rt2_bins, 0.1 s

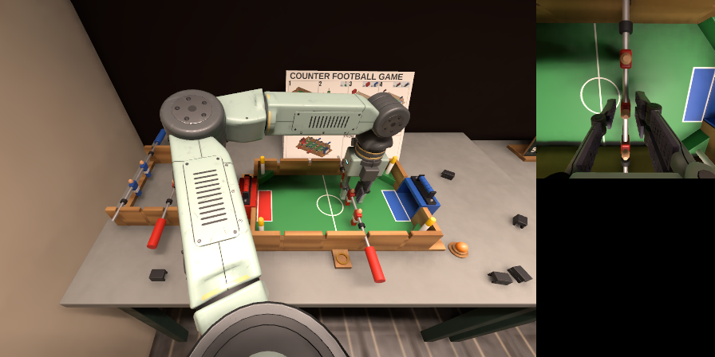R 638 -233 69, 0 0 -100, 0 -100 0, 30. Base. Head 0 46. Camera 236 0 548, 69 0 -72, 0 -100 0

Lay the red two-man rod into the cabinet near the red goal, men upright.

0 128 130 139 128 128 128 191 128 128 128 128 128
